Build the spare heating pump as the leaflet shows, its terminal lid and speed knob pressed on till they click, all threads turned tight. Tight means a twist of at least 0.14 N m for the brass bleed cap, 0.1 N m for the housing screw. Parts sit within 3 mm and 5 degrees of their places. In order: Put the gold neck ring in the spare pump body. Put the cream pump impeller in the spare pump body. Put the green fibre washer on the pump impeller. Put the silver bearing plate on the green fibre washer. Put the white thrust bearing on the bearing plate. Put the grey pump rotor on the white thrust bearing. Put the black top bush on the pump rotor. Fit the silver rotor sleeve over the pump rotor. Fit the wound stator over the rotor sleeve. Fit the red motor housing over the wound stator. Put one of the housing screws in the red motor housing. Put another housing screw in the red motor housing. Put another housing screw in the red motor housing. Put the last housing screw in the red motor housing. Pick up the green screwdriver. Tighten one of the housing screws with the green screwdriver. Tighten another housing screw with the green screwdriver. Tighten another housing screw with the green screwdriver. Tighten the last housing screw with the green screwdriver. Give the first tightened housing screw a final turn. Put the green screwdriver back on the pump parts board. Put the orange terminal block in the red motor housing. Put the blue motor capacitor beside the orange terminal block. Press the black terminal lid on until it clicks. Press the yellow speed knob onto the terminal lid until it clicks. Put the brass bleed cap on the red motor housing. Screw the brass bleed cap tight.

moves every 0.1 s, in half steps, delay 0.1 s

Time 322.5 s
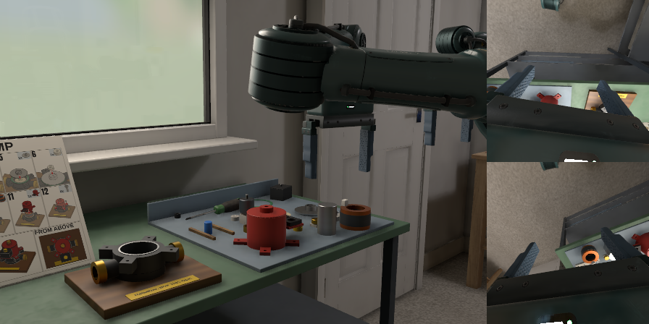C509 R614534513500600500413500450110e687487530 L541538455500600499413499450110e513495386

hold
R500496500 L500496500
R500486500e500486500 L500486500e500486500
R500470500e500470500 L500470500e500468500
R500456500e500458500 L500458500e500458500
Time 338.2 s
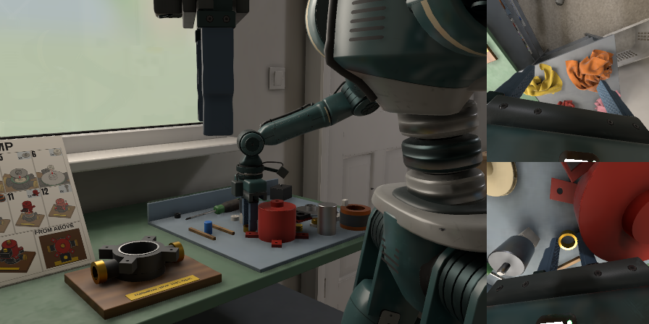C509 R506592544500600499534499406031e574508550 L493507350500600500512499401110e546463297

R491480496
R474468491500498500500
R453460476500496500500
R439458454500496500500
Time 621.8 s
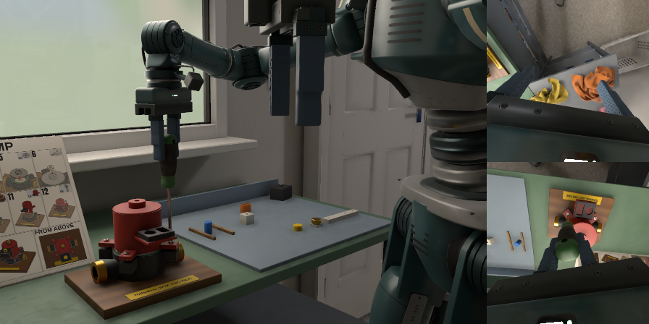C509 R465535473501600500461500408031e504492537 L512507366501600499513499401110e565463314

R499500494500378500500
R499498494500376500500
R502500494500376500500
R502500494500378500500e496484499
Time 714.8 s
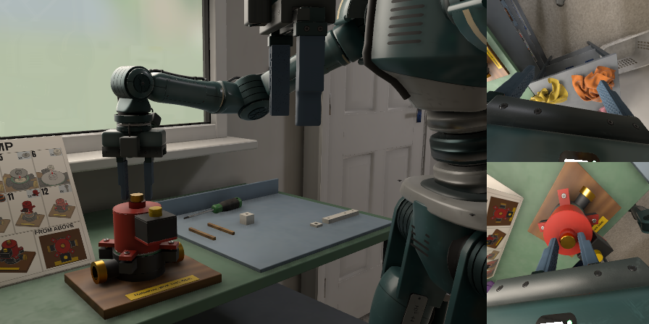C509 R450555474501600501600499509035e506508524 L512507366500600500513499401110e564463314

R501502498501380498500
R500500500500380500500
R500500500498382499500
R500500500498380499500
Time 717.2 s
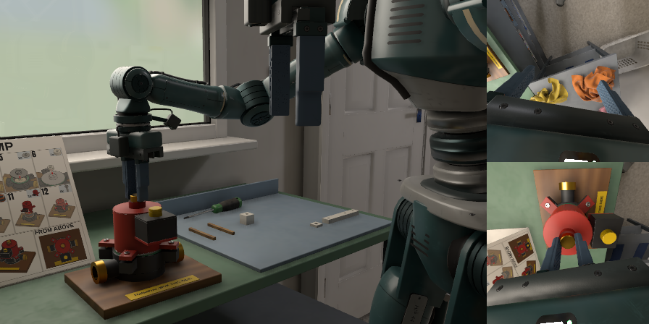C509 R450555474501600501574499432025e507512521 L512507366501600500513499401110e564463314

R500500500502564501500
R500500500502562501500
R499500502502562501500e503506495
R499500502502562501500
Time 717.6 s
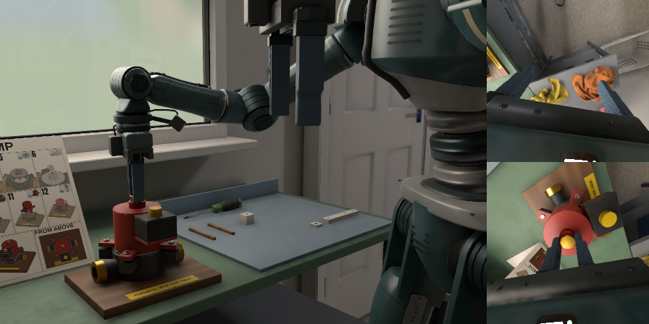C509 R450555474502600500535500406025e508514519 L512507366501600500513499401110e564463314

R499500502502564501500
R500500500502564501500
R500500500502562501500
R500500500500480500500
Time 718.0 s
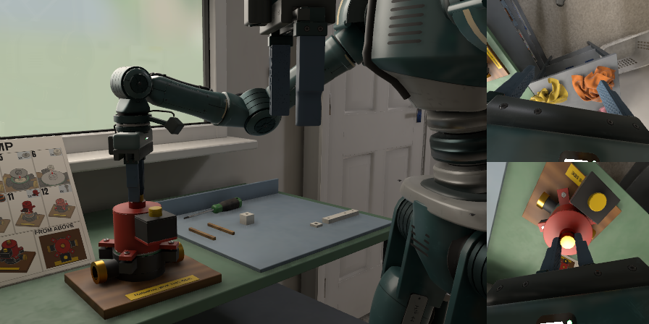C509 R450555474501600501491501400025e509516517 L512507366501600500513499401110e564463314

R500500500498454499500
hold
hold
R500500500500498500490
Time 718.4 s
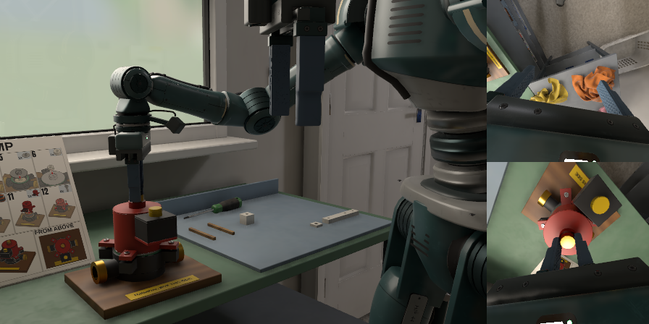C509 R450555474501600501505500400025e509516517 L512507366500600500513499401110e564463314

R500500500500502500500
R500500500500510500500
R500500500500514500500
hold
hold
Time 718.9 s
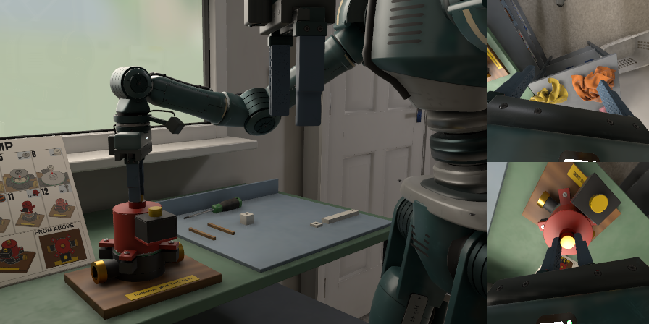C509 R450555474502600501499501400025e509516517 L512507366500600500513499401110e564463314

R500500500500502500522
hold
hold
hold
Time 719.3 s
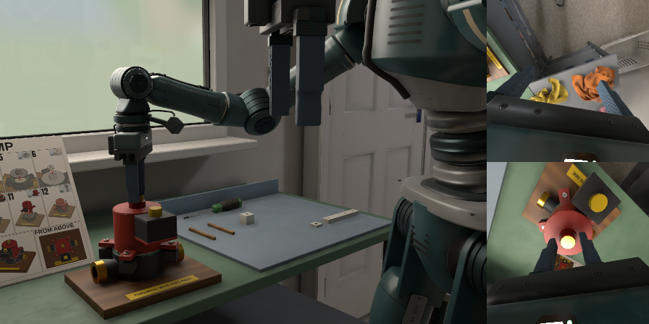C509 R450555474502600501499501400044e509516517 L512507366501600500513499401110e564463314

R500498500
R500482500
R500464500
R500454500e486478510
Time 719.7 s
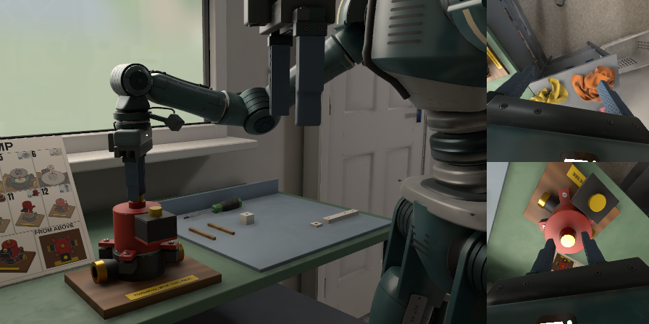C509 R450553474501600501499501400047e509516517 L512507366501600500513499401110e564463314

R502452501e483470517
R508450503e484466526
R521446505e487464535
R534438507e491458547
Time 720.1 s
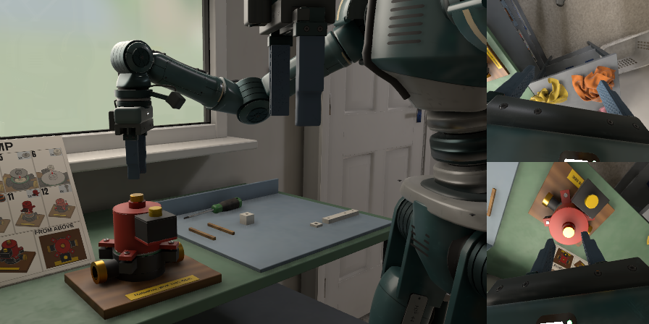C509 R451543475501600501498501400047e506510520 L512507366501600500513499401110e564463314

R545432510e492452553
R546442511e497456549
R542458510e501466540
R525478506e503482524
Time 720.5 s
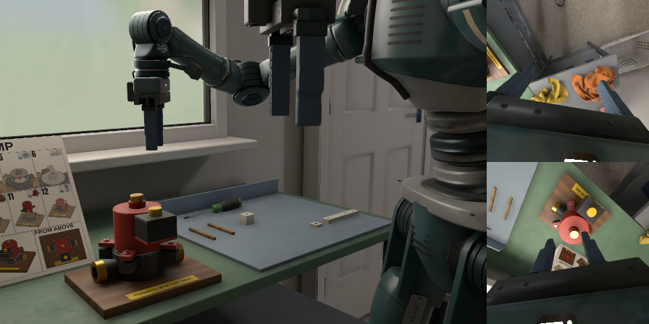C509 R460530477501600501499501400047e504501530 L512507366500600500513499401110e564463314

hold
hold
hold
R500500500
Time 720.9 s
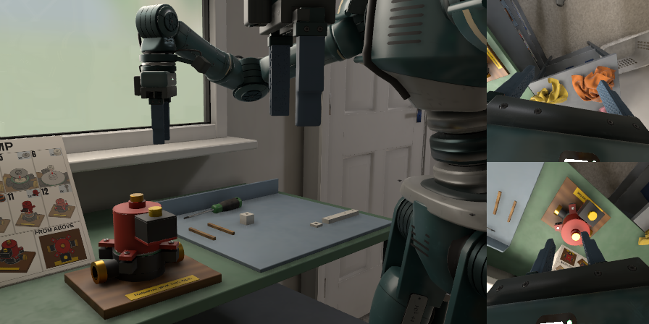C509 R462528477501600501498501400047e504499533 L512507366501600500513499401110e564463314

hold
hold
hold
hold
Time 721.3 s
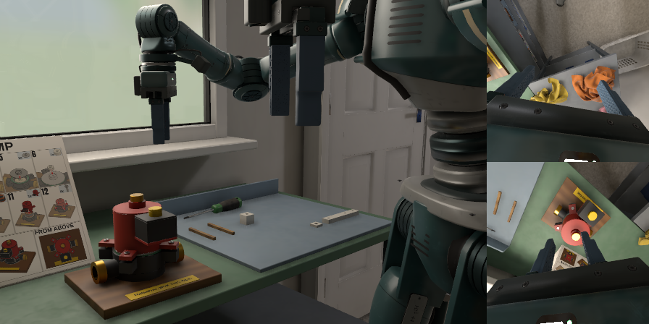C509 R462528477501600501498501400047e504499533 L512507366500600500513499401110e564463314

hold
hold
hold
hold
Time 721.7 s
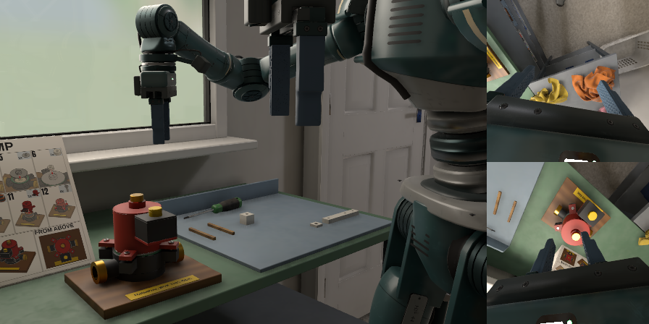C509 R462528477501600501498501400047e504499533 L512507366500600500513499401110e564463314

done
